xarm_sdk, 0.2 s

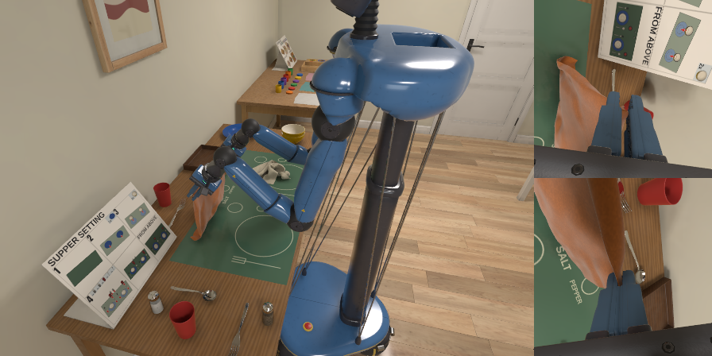R 553 -94 995, 62 1 -79, 79 0 62, 3. L 547 202 1026, 62 0 -78, 78 0 62, 10. Base. Camera 53 1017 1719, 21 -80 -56, -97 -25 -1
right.set_servo_cartesian([552.8, -94.2, 995.3, 141.9, -0.1, 90.3])
right.set_gripper_position(26)
left.set_servo_cartesian([547.4, 202.4, 1026.0, 141.7, -0.2, 90.2])
left.set_gripper_position(95)
base.move(0.0, 0.0, 0.0)

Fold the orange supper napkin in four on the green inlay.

right.set_servo_cartesian([539.2, -94.1, 977.3, 143.4, -0.2, 90.4])
right.set_gripper_position(0)
left.set_servo_cartesian([532.0, 202.2, 1006.5, 143.5, -0.2, 90.1])
left.set_gripper_position(52)
base.move(0.2, 0.0, 0.0)
